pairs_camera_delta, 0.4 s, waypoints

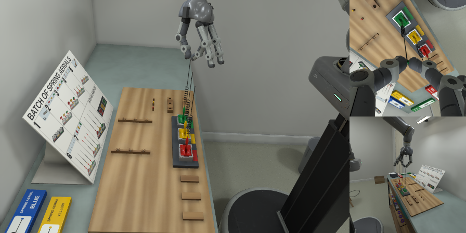R 57 -216 912, -9 88 47, 78 35 -51, 1, tips 0 -13 175, 30 100 175, 0 11 178, -30 99 175. Base. Camera 708, 8 -79 -60

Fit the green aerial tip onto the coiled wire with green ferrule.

position x=-2 y=+6 z=+4 rotation rx=-0.6 ry=-0.3 rz=+0.1 grip=-1 thumb thumb_x=+0 thumb_y=+8 thumb_z=-4 index index_x=+0 index_y=+0 index_z=+0 middle middle_x=+0 middle_y=-13 middle_z=-6 ring ring_x=+0 ring_y=+0 ring_z=+0 | base forward=+0 left=+0 turn_left=+0.0
